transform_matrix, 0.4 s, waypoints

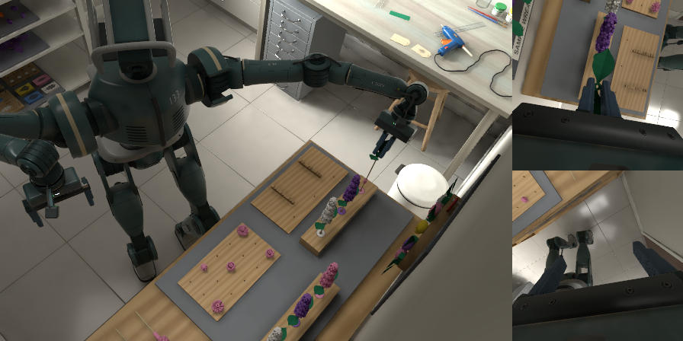R 313 -314 385, 0 0 -100, 0 -100 0, 110. L 482 570 272, 16 -48 -86, -95 -32 0, 11. Base. Camera 980 -279 1369, -46 35 -82, 51 85 8
right matrix: 1.000 -0.001 0.000 0.313 -0.001 -1.000 0.000 -0.314 0.000 0.000 -1.000 0.385; gripper: 0.110
left matrix: 0.278 -0.947 0.165 0.482 -0.818 -0.323 -0.476 0.570 0.503 -0.003 -0.864 0.272; gripper: 0.011
base: 0.000 0.000 0.000

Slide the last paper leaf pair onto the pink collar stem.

left matrix: 0.279 -0.946 0.168 0.483 -0.819 -0.326 -0.473 0.571 0.502 -0.006 -0.865 0.204; gripper: 0.010
